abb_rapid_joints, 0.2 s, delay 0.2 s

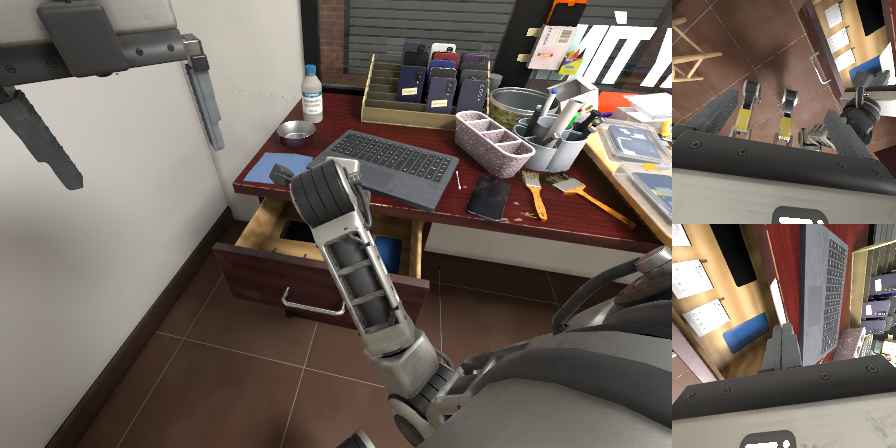R joints 13 -4 -9 126 -40 -101 -58, 449 -281 241, 54 -53 -65, 46 -46 76, 0. L joints 120 8 -91 81 119 -97 74, 403 -25 441, 0 0 -100, 0 -100 0, 110. Torso joints 273. Camera 110 -44 580, 61 -38 -69, -53 -85 0
T_ROB_R: MoveAbsJ [12.9,-4.0,-9.0,125.9,-40.5,-100.9,-58.1], vmax, fine, tool0;
T_ROB_R: g_MoveTo 0.0;
T_ROB_L: MoveAbsJ [119.7,7.9,-91.3,80.6,118.7,-97.3,74.3], vmax, fine, tool0;
T_ROB_L: g_MoveTo 110.0;
Set_torso [272.6];

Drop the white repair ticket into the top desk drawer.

T_ROB_R: MoveAbsJ [15.8,-5.2,0.6,114.8,-28.3,-103.6,-58.7], vmax, fine, tool0;
T_ROB_L: MoveAbsJ [119.7,8.0,-91.3,80.7,118.7,-97.3,74.3], vmax, fine, tool0;
